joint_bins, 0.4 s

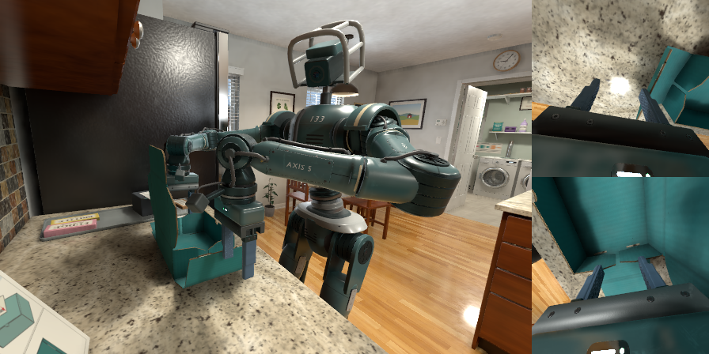R joints 80 33 -85 91 80 -88 -34, 501 -140 1000, 4 1 -100, 100 3 4, 61. L joints 71 47 -69 96 77 -98 47, 484 248 1019, 0 1 -100, 3 -100 -1, 70. Torso joints 482. Base. Camera 672 625 1266, -54 -82 -19, -84 54 3

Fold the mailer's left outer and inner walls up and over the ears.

128 128 128 128 128 128 128 144 141 87 129 121 129 111 160 163 128 128 128 128
